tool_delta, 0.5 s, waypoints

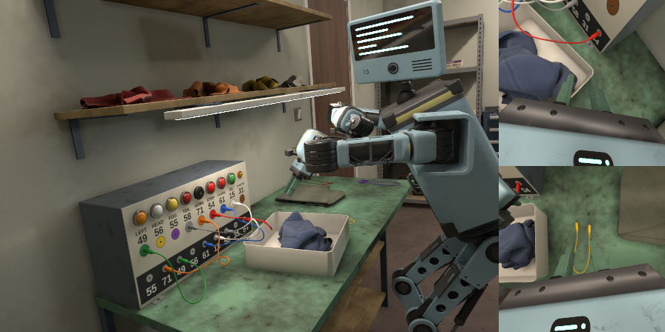R 311 346 1433, -55 82 17, 30 1 95, 30. L 110 389 1315, -57 82 -9, -15 0 99, 30. Base. Camera 560, -2 20 98, 99 10 0

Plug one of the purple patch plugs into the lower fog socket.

R499501499500500500500 L499500498500500500500 B442425371
